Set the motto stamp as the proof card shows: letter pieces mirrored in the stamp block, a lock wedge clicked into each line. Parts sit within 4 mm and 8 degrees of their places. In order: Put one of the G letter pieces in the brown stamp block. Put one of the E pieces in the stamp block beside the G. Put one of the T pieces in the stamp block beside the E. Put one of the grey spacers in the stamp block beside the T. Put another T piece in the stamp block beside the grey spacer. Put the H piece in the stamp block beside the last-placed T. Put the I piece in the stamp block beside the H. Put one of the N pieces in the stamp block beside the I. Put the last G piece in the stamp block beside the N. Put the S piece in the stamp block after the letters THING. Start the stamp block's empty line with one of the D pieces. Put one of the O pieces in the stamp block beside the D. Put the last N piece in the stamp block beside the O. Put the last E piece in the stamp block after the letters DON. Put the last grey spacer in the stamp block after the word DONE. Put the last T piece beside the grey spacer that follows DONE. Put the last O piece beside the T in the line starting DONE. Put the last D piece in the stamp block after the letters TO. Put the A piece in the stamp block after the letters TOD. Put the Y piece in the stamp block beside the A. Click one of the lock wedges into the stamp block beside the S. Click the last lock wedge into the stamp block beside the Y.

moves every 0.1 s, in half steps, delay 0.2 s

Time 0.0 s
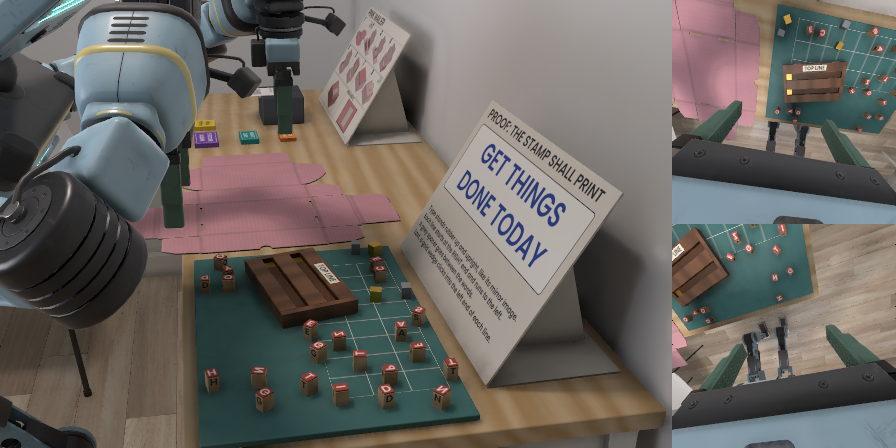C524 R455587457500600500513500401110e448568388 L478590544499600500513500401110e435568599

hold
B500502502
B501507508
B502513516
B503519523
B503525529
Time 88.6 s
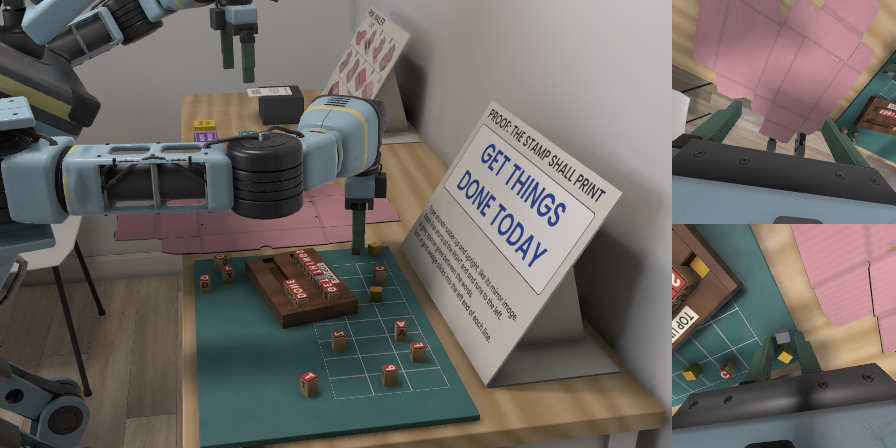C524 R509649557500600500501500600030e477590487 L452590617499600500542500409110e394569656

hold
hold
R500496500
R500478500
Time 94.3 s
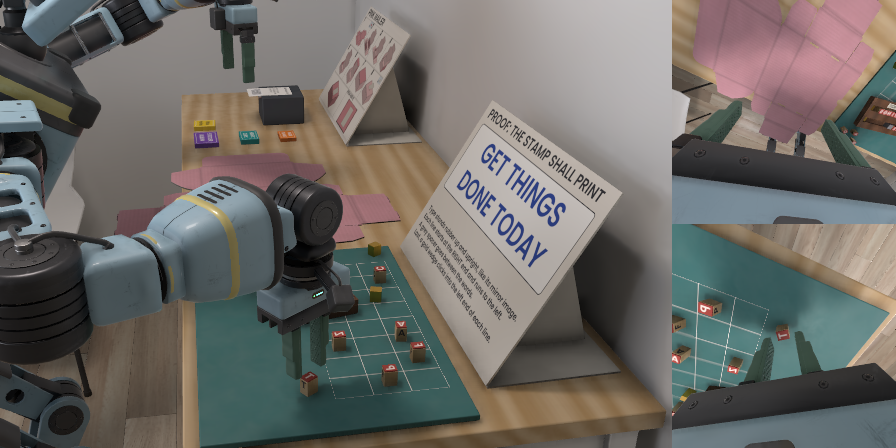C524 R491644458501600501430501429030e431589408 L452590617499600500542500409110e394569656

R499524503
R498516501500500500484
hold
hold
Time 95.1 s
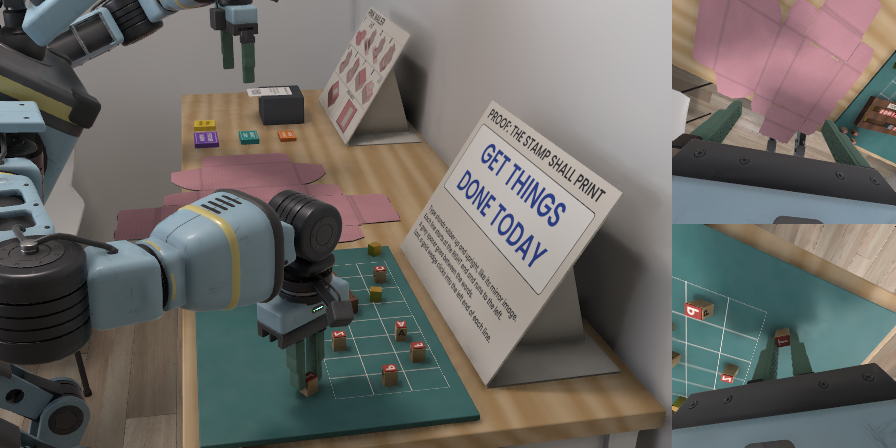C524 R490649459501600501430501429017e431590408 L452590617499600500542500409110e394569656

R498444515500502500500
R493444535500506500500
R486466569500512500500
R480490601498518501500e559496535
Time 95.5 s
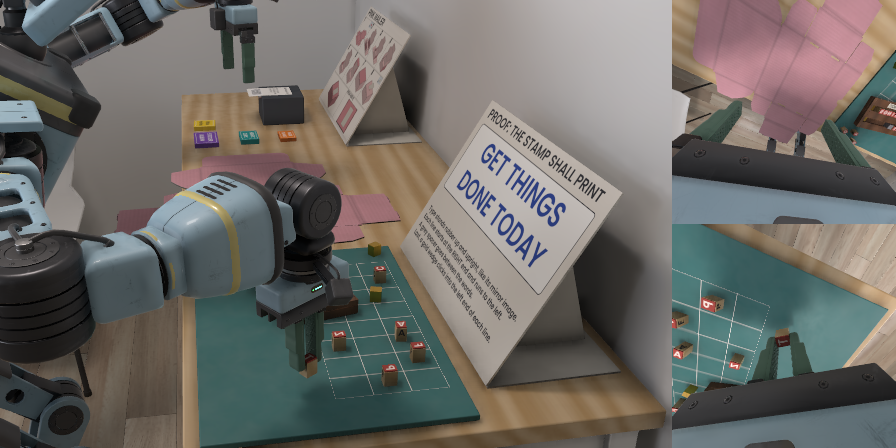C524 R490639461501600501429501429017e433589409 L452590617499600500542500409110e394569656

R478500617498520501500e570492549 Le497496499
R476500622500522500500e575488557
R475500623500522500500
R473500624503522501500
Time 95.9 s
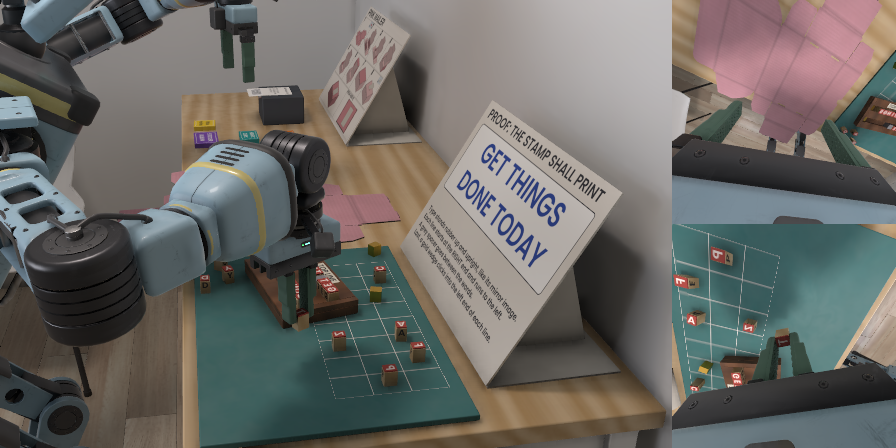C524 R486637484501600500420501440017e448588419 L452590617499600500543500409110e394568656

R474504622503522501500
R477506612500520500500
R482508586500514500500
R489506556502510499500e525492545
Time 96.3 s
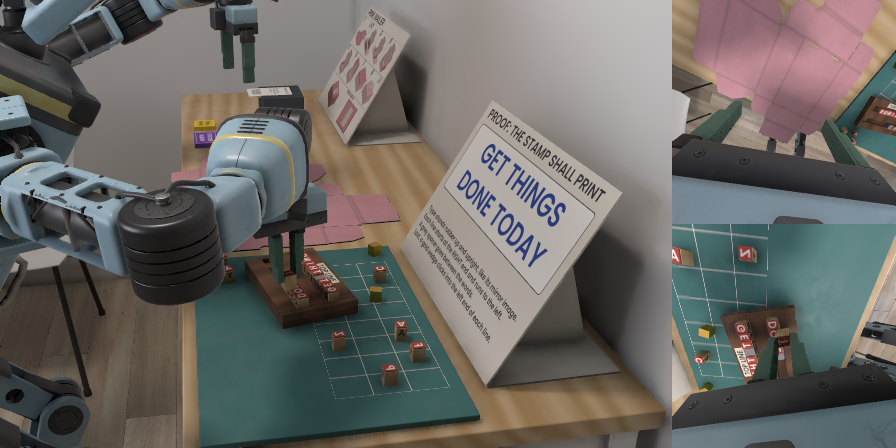C524 R480637511501600500411501454017e464587438 L452590617499600500542500409110e394568656

R494502525e510492520
R499500505
hold
hold
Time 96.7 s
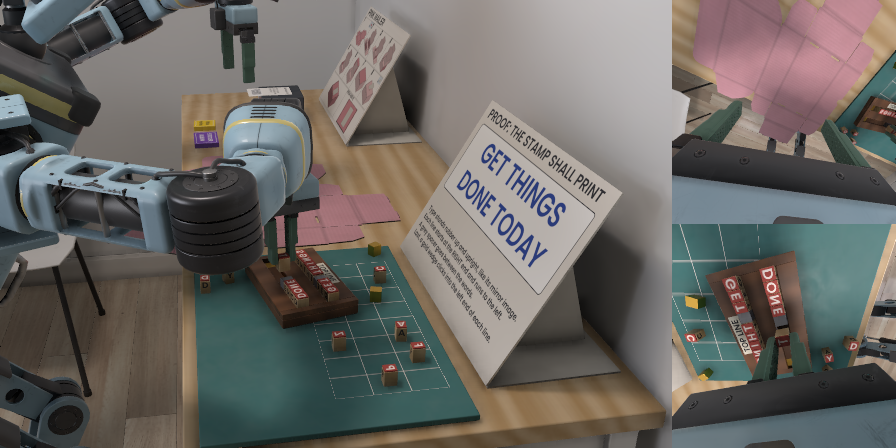C524 R478638521501600500409501459017e468586444 L452590617499600500542500409110e394568656

R500500500
hold
R500508500501500502500
R501524502
R500534500
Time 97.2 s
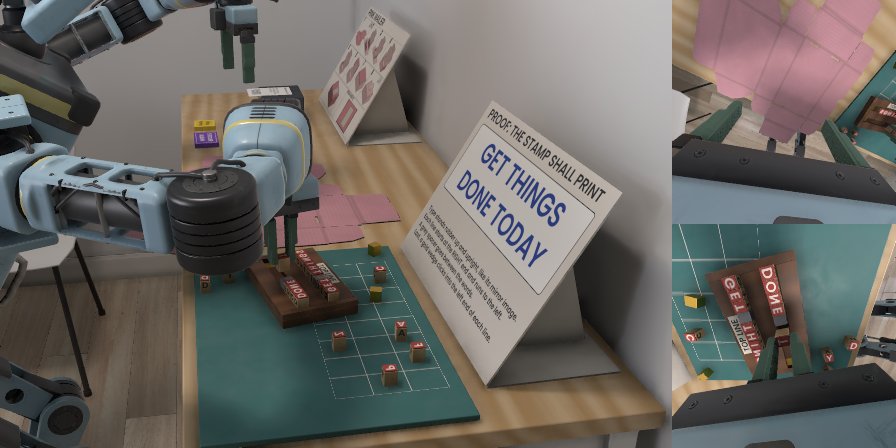C524 R478638521501600500409501459017e468586444 L452590617499600500542500409110e394568656

R501532497
R502522496
R502512496
R501504497500500500514
